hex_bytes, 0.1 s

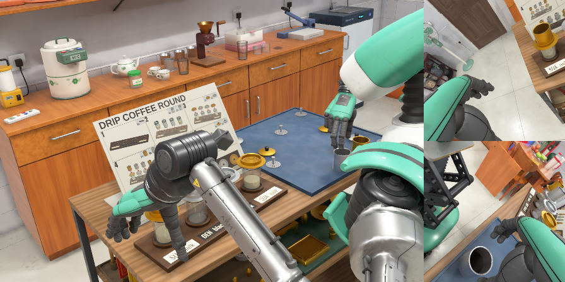R 353 579 1154, 0 100 0, -58 0 -81, 66, tips 15 6 125, 24 87 125, 7 88 126, -10 40 66, -21 39 60. L -125 442 557, 0 100 0, 80 0 -61, 96, tips 15 12 123, 21 -106 124, 4 -106 125, -13 -107 122, -28 -104 102. Base. Camera 685, -3 43 90, 100 7 0

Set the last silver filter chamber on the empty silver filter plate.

80580486C8008008004DD800800800800800800800800800800800800800800800800800800800800800000800800800800800800800800800800800800800800800800800800
